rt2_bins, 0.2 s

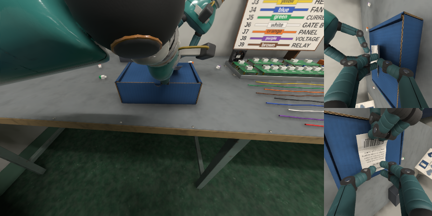R 562 -29 921, 1 58 -82, 2 82 58, 8, tips 0 -13 145, 12 12 146, -12 12 147. L 486 -18 912, 84 -17 -51, -50 9 -86, 0, tips 0 5 142, 12 -6 144, -12 -6 144. Base. Head 0 42. Camera 191 0 1023, 74 0 -67, 0 -100 0

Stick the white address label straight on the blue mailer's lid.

0 129 139 120 128 128 128 237 128 128 128 128 128 128 128 128 128 128 128 128 128 128 128 255 128 128 128 128 128 128 128 128 128 128 128 128 128 128
